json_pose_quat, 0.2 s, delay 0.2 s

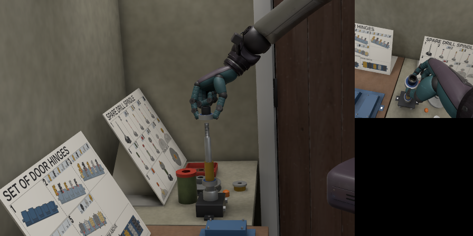R 495 183 262, -26 39 -88, 84 54 0, 20, tips 17 23 124, 16 71 125, 6 45 63, -10 43 56, -22 42 51. Base. Camera -563 1080 559, 78 -59 -21, -61 -79 -7
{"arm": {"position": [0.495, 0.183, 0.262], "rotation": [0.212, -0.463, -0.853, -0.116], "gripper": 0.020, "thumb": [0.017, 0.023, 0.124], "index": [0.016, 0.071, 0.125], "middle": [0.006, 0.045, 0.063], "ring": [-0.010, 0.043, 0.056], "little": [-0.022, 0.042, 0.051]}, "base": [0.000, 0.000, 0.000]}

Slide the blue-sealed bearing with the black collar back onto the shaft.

{"arm": {"position": [0.496, 0.183, 0.241], "rotation": [0.213, -0.462, -0.853, -0.115], "gripper": 0.004, "thumb": [0.020, 0.050, 0.116], "index": [0.019, 0.043, 0.116], "ring": [-0.011, 0.042, 0.057], "little": [-0.022, 0.042, 0.050]}}
